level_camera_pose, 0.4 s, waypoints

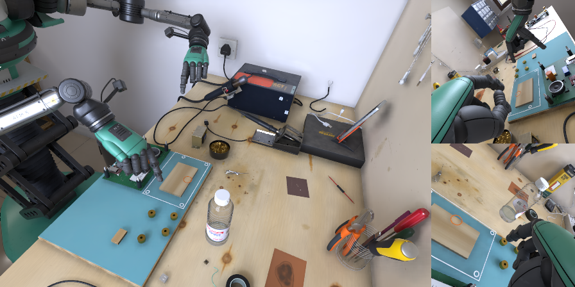R -153 456 428, 6 100 -4, 91 -7 -41, 72, tips 15 -12 123, 15 105 124, 6 44 75, -10 40 66, -21 39 59. L -54 390 734, -1 93 -36, 5 36 93, 0, tips 32 -77 96, 28 -110 121, 6 -41 64, -10 -37 59, -22 -37 54. Base. Camera 558, 5 64 77, 100 -7 0
R462614357506600496591493459072t500500500i500500500m500500500r500500500l500500500 L486597433499593464505536593000t500500500i500500500m500500500r500500500l500500500 B500500500

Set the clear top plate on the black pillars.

Rt500500501 L486597433499593464505536593065t485585529i489505503m501497510r500498505l501499503
